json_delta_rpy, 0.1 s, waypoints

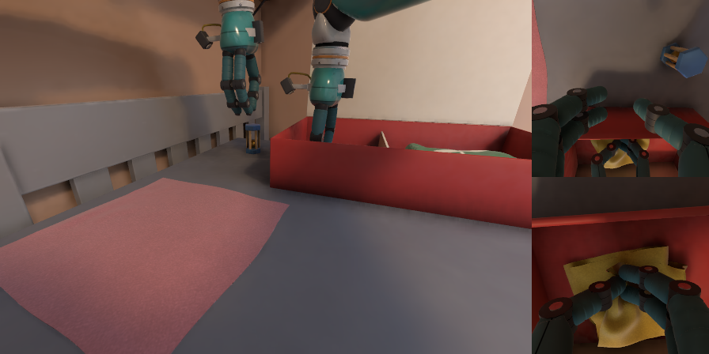R 634 -27 841, 1 3 -100, 97 -24 0, 0, tips 0 -4 141, 12 7 145, -12 7 144. L 653 113 926, 7 -7 -100, 97 -21 8, 26, tips 0 22 145, 12 -21 146, -12 -21 146. Base. Head 8 22. Camera 190 13 965, 92 13 -37, 14 -99 0

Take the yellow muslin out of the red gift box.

{"right": {"position": {"x": 0.3, "y": -0.1, "z": 3.3}, "rotation": {"roll": 0.0, "pitch": 0.2, "yaw": 0.0}, "thumb": {"thumb_x": 0.0, "thumb_y": 11.5, "thumb_z": -6.3}, "index": {"index_x": 0.0, "index_y": -13.2, "index_z": -6.3}, "middle": {"middle_x": 0.0, "middle_y": -11.8, "middle_z": -5.7}}, "left": {"position": {"x": 0.2, "y": -0.5, "z": -0.2}, "rotation": {"roll": -0.2, "pitch": -0.5, "yaw": 0.0}, "thumb": {"thumb_x": 0.0, "thumb_y": 0.1, "thumb_z": 0.0}, "index": {"index_x": 0.0, "index_y": -0.1, "index_z": -0.1}, "middle": {"middle_x": 0.0, "middle_y": -0.1, "middle_z": 0.0}}, "head": {"pan": 0.4, "tilt": -0.1}}
